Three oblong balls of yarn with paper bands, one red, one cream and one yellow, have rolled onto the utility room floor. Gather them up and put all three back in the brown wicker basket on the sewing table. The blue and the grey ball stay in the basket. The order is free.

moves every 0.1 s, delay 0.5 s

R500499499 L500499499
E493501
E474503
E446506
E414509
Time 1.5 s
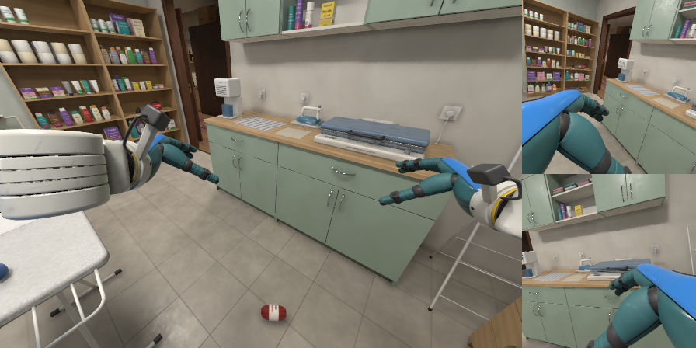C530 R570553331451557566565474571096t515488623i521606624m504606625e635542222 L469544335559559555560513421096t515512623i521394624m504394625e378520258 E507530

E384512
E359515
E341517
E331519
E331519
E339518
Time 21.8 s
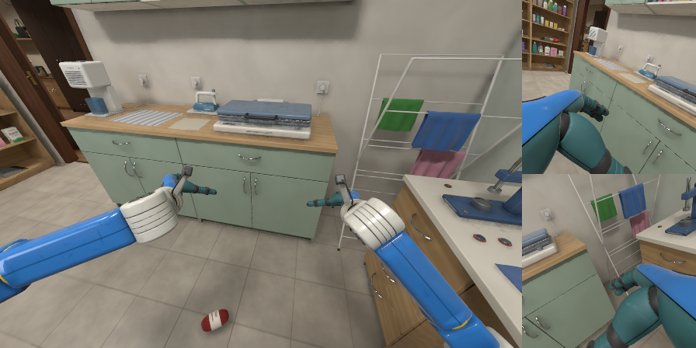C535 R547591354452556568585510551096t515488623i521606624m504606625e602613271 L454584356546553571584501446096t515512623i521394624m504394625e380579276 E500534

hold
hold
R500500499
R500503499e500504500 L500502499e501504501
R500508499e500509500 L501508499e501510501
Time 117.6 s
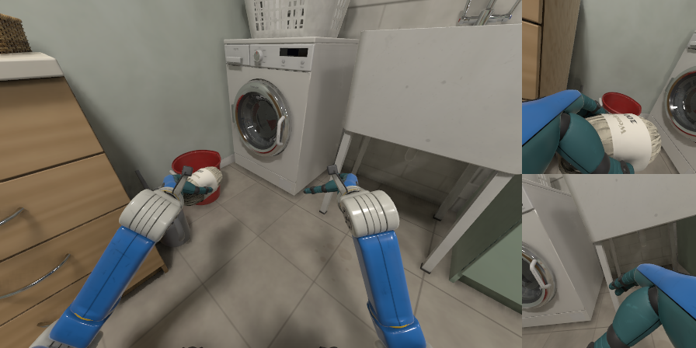C535 R545584357454553571584499555096t515488623i521606624m504606625e573628270 L454584356546553571584500446058t515493624i521421625m504421626e408618271 E500534

hold
R500498499 L500497499
R500494499e500496500 L500494499e500496500
R500489500e500491500 L500489499e500491500
R500484500e500485500 L500484500e500485499
R500480500e500481499 L500480500e500481499
R500475499e500477500 L500475500e500477501
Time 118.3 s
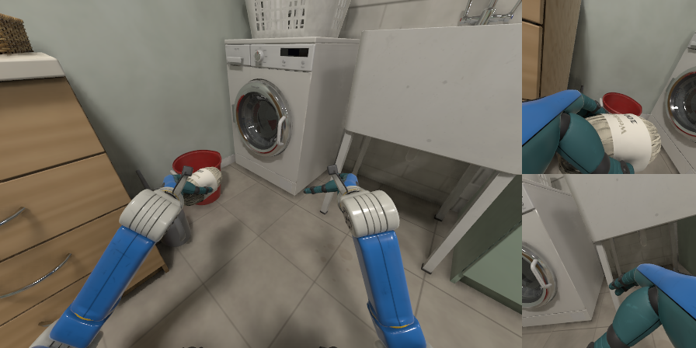C535 R545584357454553571584500555096t515488623i521606624m504606625e573628270 L454584356546553571584500446058t515493624i521421625m504421626e408618271 E500534

R500471499e499475503 L500470499e501475503
R501470499e499474504 L500469499e501474504
R501471499e499475503 L501471499e501475503
R500474499e500476501 L501474499e500476501
R500475500e500476501 L500475499e500476501
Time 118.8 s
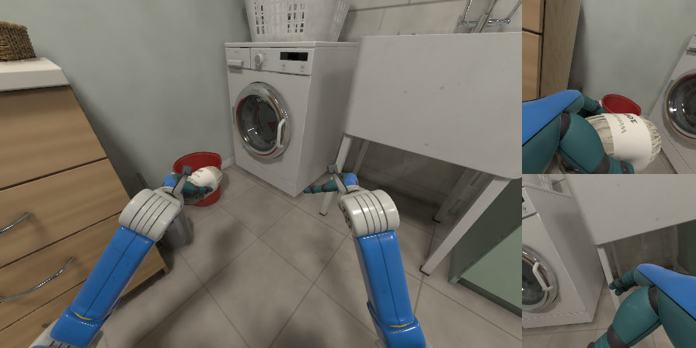C535 R545583358454553571584500555096t515488623i521606624m504606625e573626270 L454584356546553571584500446058t515493624i521421625m504421626e408617271 E500534

R500476500e500477500 L500476499e500477499
R500476499e500477500 L500475499e500477500
R500477499e500477499 L500476500e500477500
R500475499e500477500 L500475500e500477501
R501476500e500477500 L500476500e500477500
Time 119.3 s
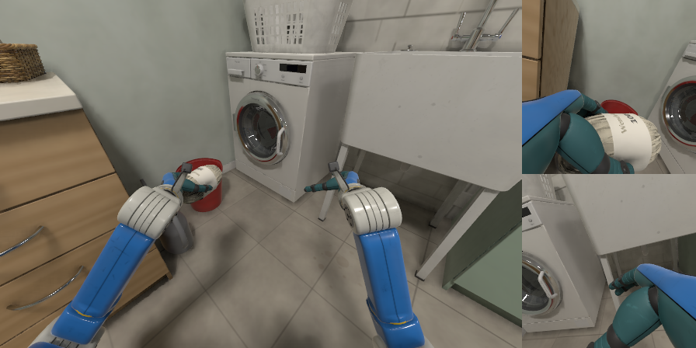C535 R545582357454553571584500555096t515488623i521606624m504606625e572626272 L454582356546553571584500446058t515493624i521421625m504421626e408616273 E500534

R500476499e500477500 L500476499e500478499
R500478499e500478498 L500477499e500478499
R500476499e500477500 L500476499e500477500
R500476500e500477500 L501475499e500477500
R500475500e500477501 L501475499e500477500
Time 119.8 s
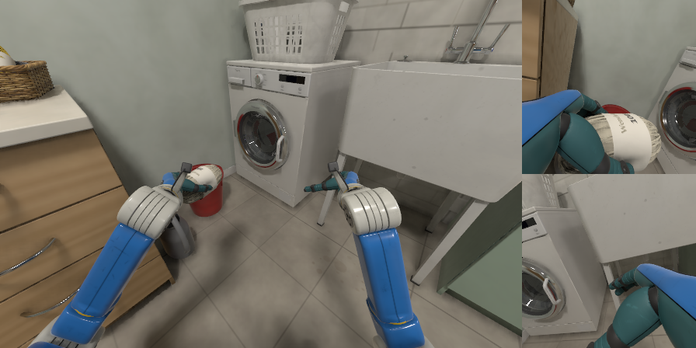C535 R545582357454553571584500555096t515488623i521606624m504606625e572626272 L454582356546553571584500446058t515493624i521421625m504421626e408616273 E500534

R500475499e500476500 L500474499e501477500
R501474499e500476500 L500474499e500476500
R501475499e500477499 L500475499e500477499
R500475499e500476500 L500475499e500476500
R500476499e500477500 L500476499e500477500
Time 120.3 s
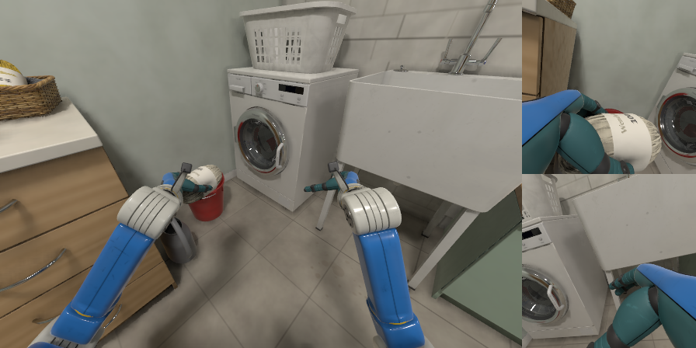C535 R545582357454553571584500555096t515488623i521606624m504606625e572626272 L454582356546553571584500446058t515493624i521421625m504421626e408616273 E500534

R500476499e500477500 L500476499e500477500
R500476499e500477500 L501476499e500477500
R500476499e500477500 L500476499e500477500
R500477499e500478498 L500477500e500478499
R501481500e501479494 L500481500e499479495
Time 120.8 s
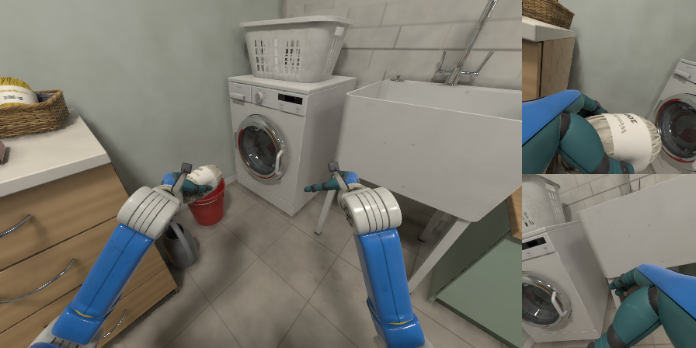C535 R545582357454553571584500555096t515488623i521606624m504606625e572626272 L454582356546553571584500446058t515493624i521421625m504421626e408616273 E500534

R500487499e501485494 L500487499e499485495
R500493499e501492497 L500492499e499492497
L500496499
hold
hold
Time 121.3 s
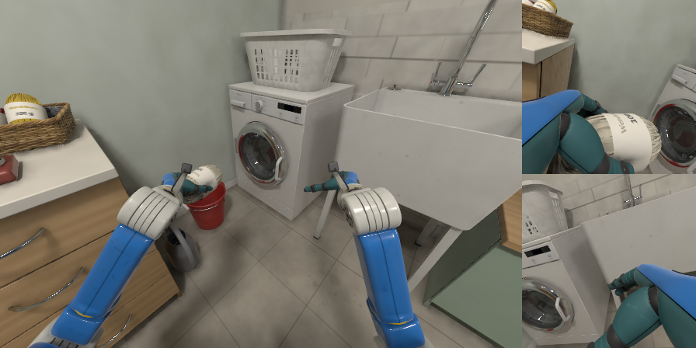C535 R545582357454553571584500555096t515488623i521606624m504606625e572626271 L454583356546553571584500446058t515493624i521421625m504421626e408617272 E500534

hold
hold
hold
hold
R501495499 L500495499
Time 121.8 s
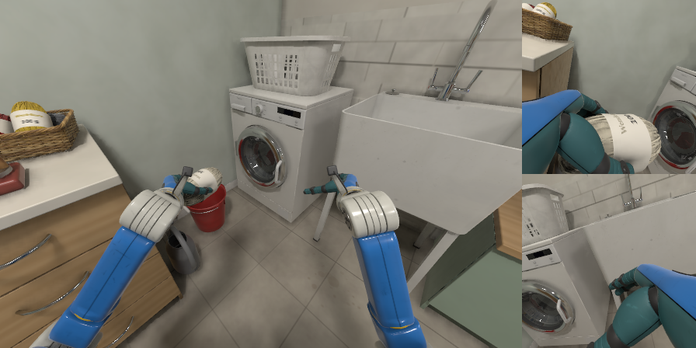C535 R545584357454553571584500555096t515488623i521606624m504606625e573628270 L454584356546553571584500446058t515493624i521421625m504421626e407618271 E500534

R501491499e499493500 L500491499e500493500
R500486499e500487499 L500485499e500487500
R500481499e500481498 L501481499e500481499
R500477499e500478500 L501477499e500479500
R500473500e499475503 L500472499e501475502
R500469499e499473506 L500468499e501474505
R501471499e499475504 L500470499e501475504
R501473499e500476502 L500473499e500476502
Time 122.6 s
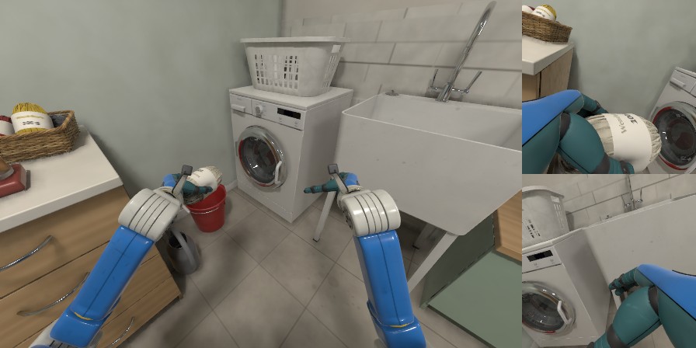C535 R545584357454553571584500555096t515488623i521606624m504606625e573627270 L454584356546553571584500446058t515493624i521421625m504421626e408617271 E500534

R500476499e500478500 L500476499e500478500
R500477499e500478499 L500477499e500478499
R500476499e500477499 L501476499e500477500
R500475499e500476500 L501475499e500476500
R500473499e500475501 L500473499e500475501
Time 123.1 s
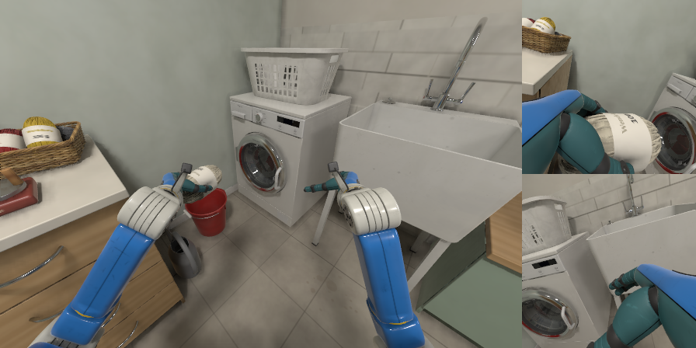C535 R545582357454553571584500555096t515488623i521606624m504606625e572626271 L454582356546553571584500446058t515493624i521421625m504421626e408616273 E500534

R500474499e500476500 L500474499e500476500
R501475499e500477500 L500475499e500477500
R501476499e500477500 L500475499e500477500
R500476499e500477499 L500476499e500477500
R500476499e500477500 L500475499e500477500
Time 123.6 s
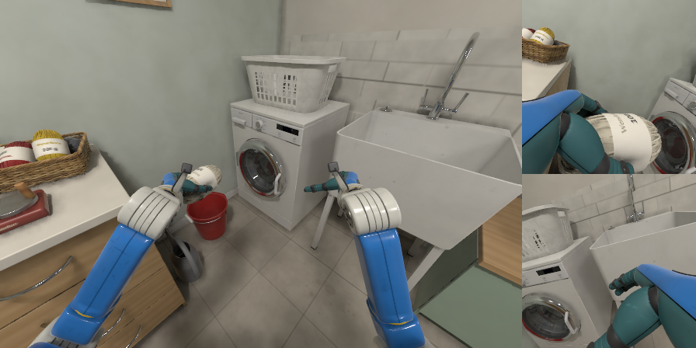C535 R545582357454553571584500555096t515488623i521606624m504606625e572626272 L454582356546553571584500446058t515493624i521421625m504421626e408616273 E500534

R500476499e500477500 L501476499e500477500
R501476499e500477500 L500475499e500477500
R500475499e500477500 L501475499e500477500
R500476499e500477500 L500475499e500477500
R500476499e500477500 L501476499e500477500
